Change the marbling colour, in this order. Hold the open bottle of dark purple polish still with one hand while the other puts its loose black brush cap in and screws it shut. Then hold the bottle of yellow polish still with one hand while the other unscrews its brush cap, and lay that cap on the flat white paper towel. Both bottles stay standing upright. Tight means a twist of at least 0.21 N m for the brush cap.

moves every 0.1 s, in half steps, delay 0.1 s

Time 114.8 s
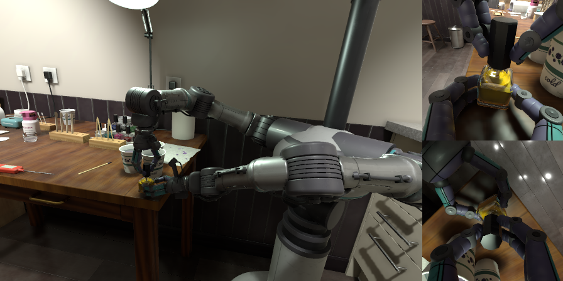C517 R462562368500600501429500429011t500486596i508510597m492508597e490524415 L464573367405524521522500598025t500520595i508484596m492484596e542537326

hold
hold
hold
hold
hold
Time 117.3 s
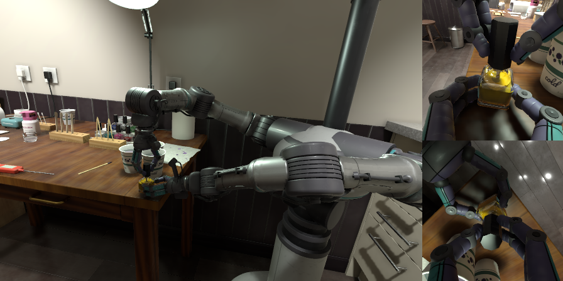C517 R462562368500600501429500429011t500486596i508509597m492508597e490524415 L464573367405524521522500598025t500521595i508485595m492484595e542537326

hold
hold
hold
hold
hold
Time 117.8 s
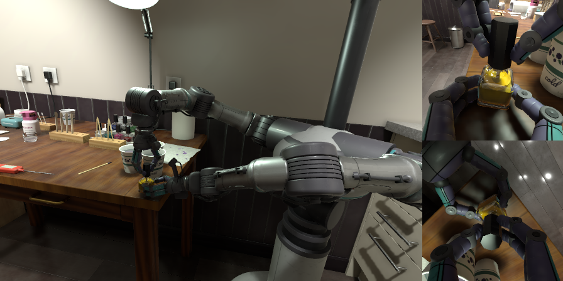C517 R462562368500600501429500429011t500486596i508509597m492508597e490524415 L464573367405524521522500598025t500521595i508485595m492484595e542537326

hold
hold
hold
hold
hold
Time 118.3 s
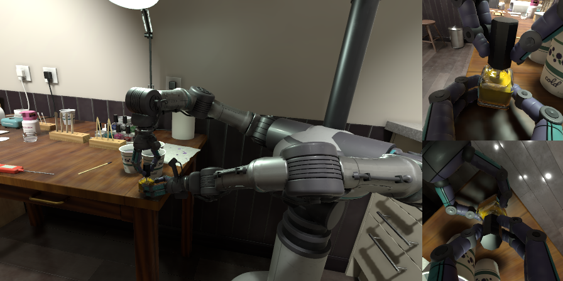C517 R462562368500600501429500429011t500486596i508509597m492508597e490524415 L464573367405524521522500598025t500521595i508485595m492484595e542537326

hold
hold
hold
hold
hold
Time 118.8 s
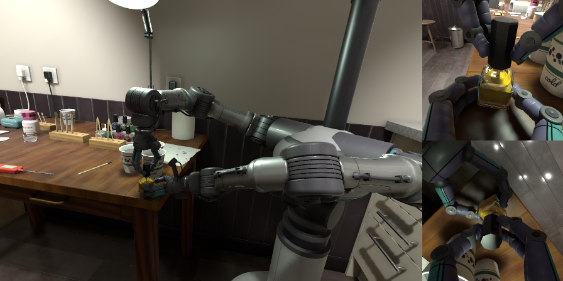C517 R462562368500600501429500429011t500486596i508509597m492508597e490524415 L464573367405524521522500598025t500521595i508485595m492484595e542537326

hold
hold
hold
hold
hold
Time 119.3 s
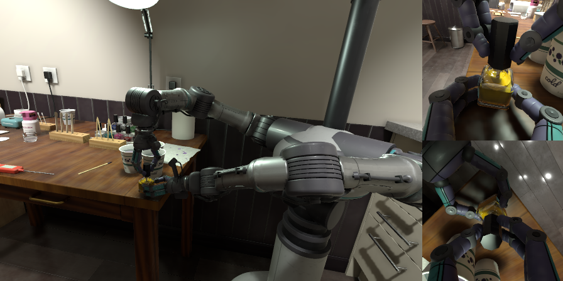C517 R462562368500600501429500429011t500486596i508509597m492508596e490524415 L464573367405524521522500598025t500521595i508485595m492484595e542537326

hold
hold
hold
hold
hold
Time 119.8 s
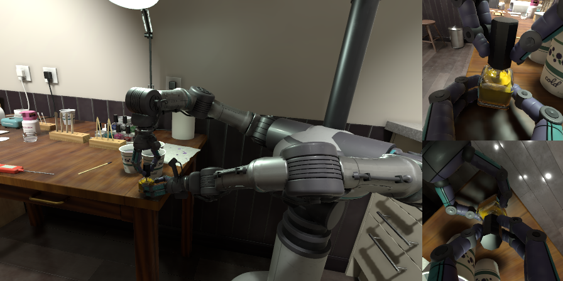C517 R462562368500600501429500429011t500486596i508509597m492508596e490524415 L464573367405524521522500598025t500521595i508485595m492484595e542537326

hold
hold
hold
hold
hold
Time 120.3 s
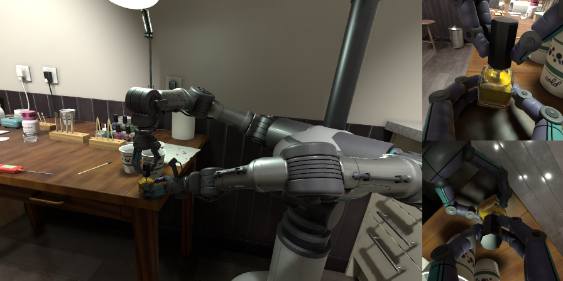C517 R462562368500600501429500429011t500486596i508509597m492508596e490524415 L464573367405524521522500598025t500521595i508485595m492484595e542537326

hold
hold
hold
hold
hold
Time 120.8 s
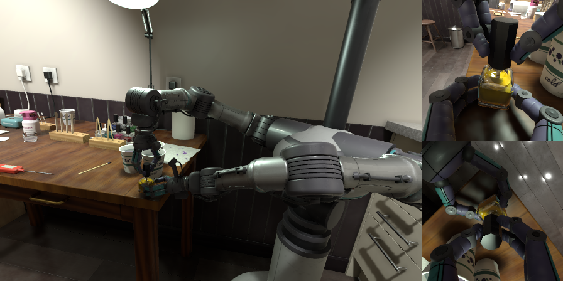C517 R462562368500600501429500429011t500486596i508509597m492508596e490524415 L464573367405524521522500598025t500521595i508485595m492484595e542537326

hold
hold
hold
hold
hold
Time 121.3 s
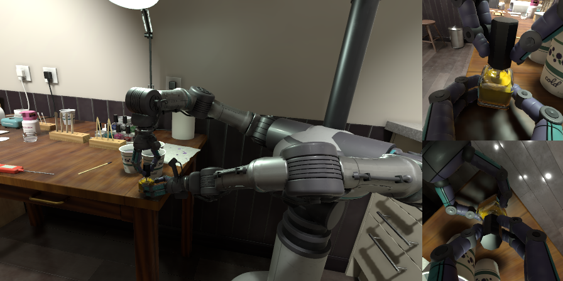C517 R462562368500600501429500429011t500486596i508509597m492508596e490524415 L464573367405524521522500598025t500521595i508485595m492484595e542537326

hold
hold
Rt500512494i500490497m500487494
hold
hold
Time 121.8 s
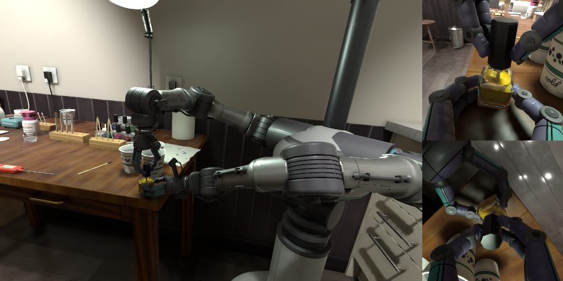C517 R462562368500600501429500429011t500486595i508510598m492508597e490524415 L464573367405524521522500598025t500521595i508485595m492484595e542537326

hold
hold
hold
hold
hold
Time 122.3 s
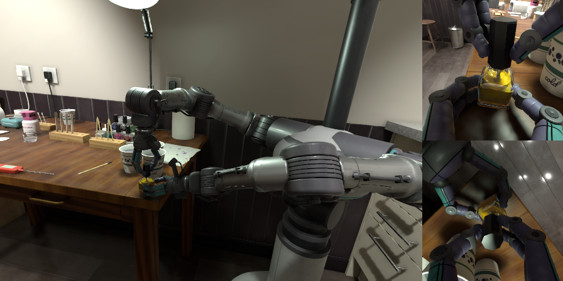C517 R462562368500600501429500429011t500486595i508510598m492508597e490524415 L464573367405524521522500598025t500521595i508485595m492485595e542537326

hold
hold
hold
hold
hold
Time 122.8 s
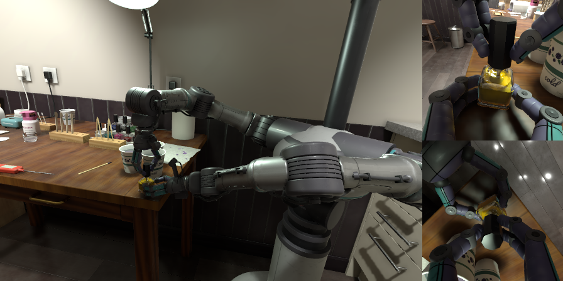C517 R462562368500600501429500429011t500486595i508510598m492508597e490524415 L464573367405524521522500598025t500521595i508485595m492485595e542537326

hold
hold
hold
hold
Rt500511495i500489495
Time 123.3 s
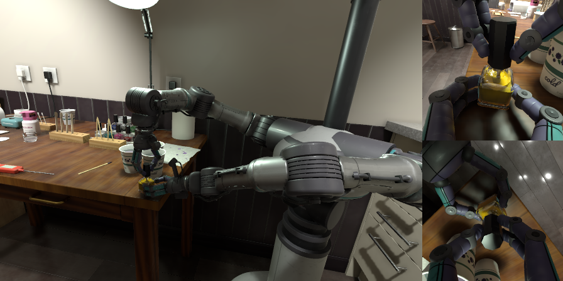C517 R462562368500600501429500429011t500486595i508510598m492508597e490524415 L464573367405524521522500598025t500521595i508485595m492485595e542537326

hold
hold
hold
hold
hold
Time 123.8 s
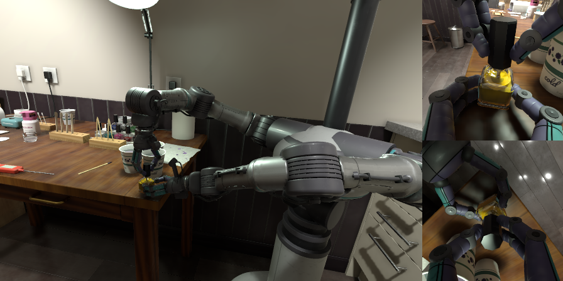C517 R462562368500600501429500429011t500486595i508509597m492508597e490524415 L464573367405524521522500598025t500521595i508485595m492485595e542537326

hold
hold
hold
hold
hold
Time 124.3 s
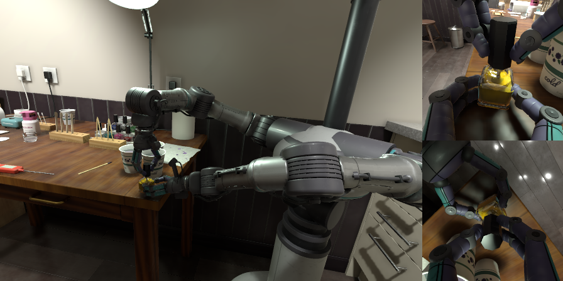C517 R462562368500600501429500429011t500486595i508509597m492508597e490524415 L464573367405524521522500598025t500521595i508485595m492485595e542537326

hold
hold
hold
hold
hold
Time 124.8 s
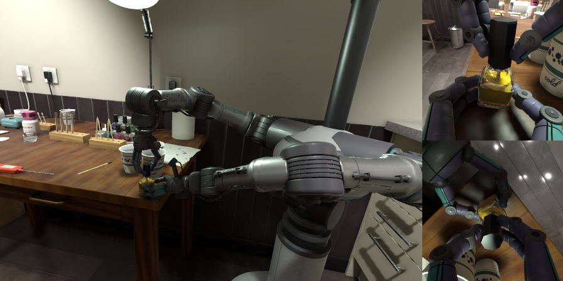C517 R462562368500600501429500429011t500486595i508509597m492508597e490524415 L464573367405524521522500598025t500521595i508485595m492485595e542537326

hold
hold
hold
hold
hold
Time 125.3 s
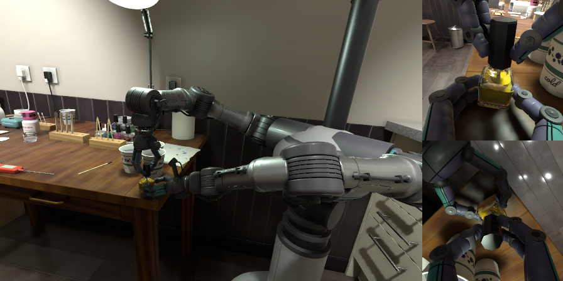C517 R462562368500600501429500429011t500486595i508509597m492508597e490524415 L464573367405524521522500598025t500521595i508485595m492485595e542537326

hold
hold
hold
hold
hold
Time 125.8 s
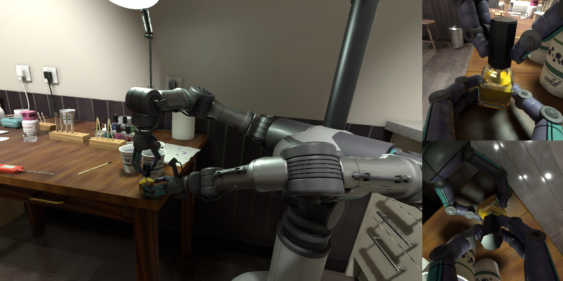C517 R462562368500600501429500429011t500486595i508509597m492508597e490524415 L464573367405524521522500598025t500521595i508485595m492485595e542537326

hold
hold
hold
hold
hold
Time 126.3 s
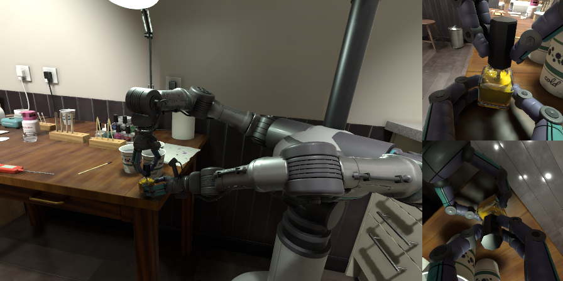C517 R462562368500600501429500429011t500486595i508509597m492508597e490524415 L464573367405524521522500598025t500521595i508485595m492485595e542537326

hold
hold
hold
hold
hold
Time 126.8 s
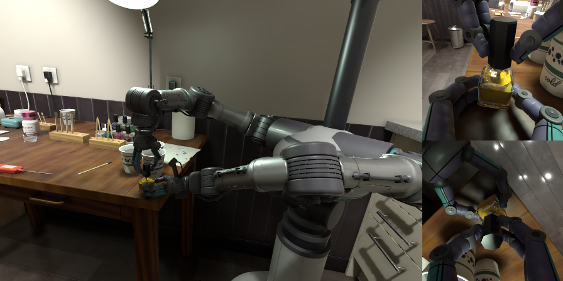C517 R462562368500600501429500429011t500486595i508509597m492508597e490524415 L464573367405524521522500598025t500521595i508485595m492485595e542537326

hold
hold
hold
hold
hold
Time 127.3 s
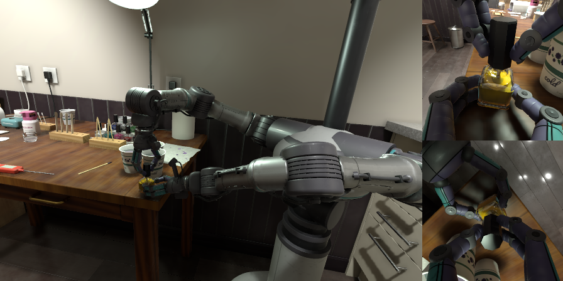C517 R462562368500600501429500429011t500486595i508509597m492508597e490524415 L464573367405524521522500598025t500521595i508485595m492485595e542537326

hold
Lt500463476m500530482
hold
hold
hold
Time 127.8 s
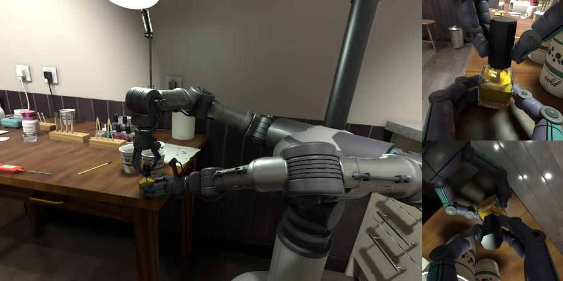C517 R462562368500600501429500429011t500486595i508509597m492508597e490524415 L464573367405524521522500598025t500521595i508485595m492485595e542537326

hold
hold
hold
hold
hold
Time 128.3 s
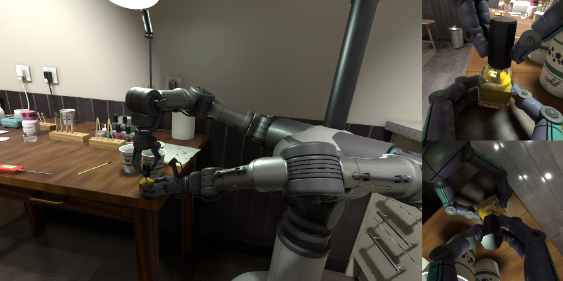C517 R462562368500600501429500429011t500486595i508509597m492508597e490524415 L464573367405524521522500598025t500521595i508485595m492485595e542537326

hold
hold
hold
hold
hold
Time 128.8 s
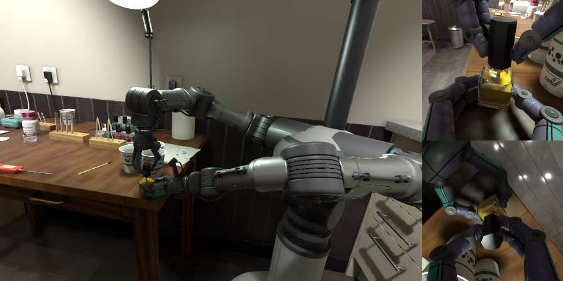C517 R462562368500600501429500429011t500486595i508509597m492508597e490524415 L464573367405524521522500598025t500521595i508485595m492485595e542537326

Rt500511496m500486493
hold
hold
hold
hold
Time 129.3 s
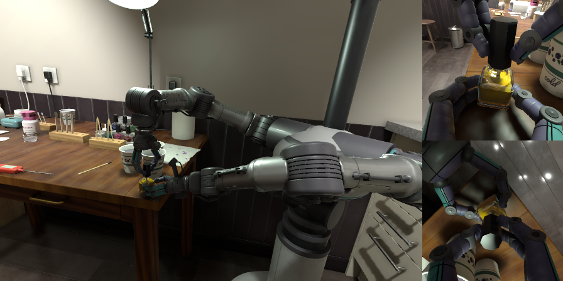C517 R462562368500600501429500429011t500486595i508509597m492508596e490524415 L464573367405524521522500598025t500521595i508485595m492485595e542537326

hold
hold
hold
hold
hold
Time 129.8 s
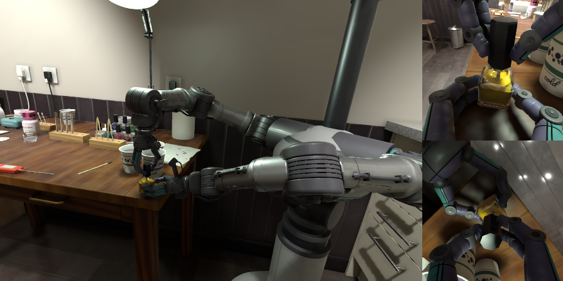C517 R462562368500600501429500429011t500486595i508509597m492508596e490524415 L464573367405524521522500598025t500521595i508485595m492485595e542537326

hold
hold
hold
hold
hold
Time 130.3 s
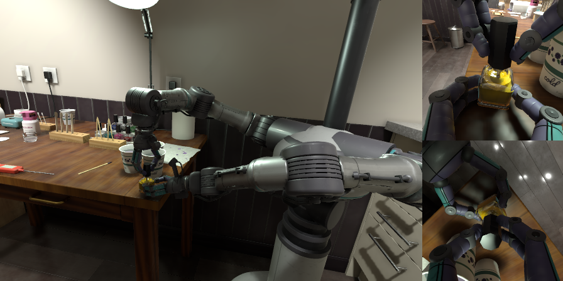C517 R462562368500600501429500429011t500486595i508509597m492508596e490524415 L464573367405524521522500598025t500521595i508485595m492485595e542537326

hold
hold
hold
hold
hold
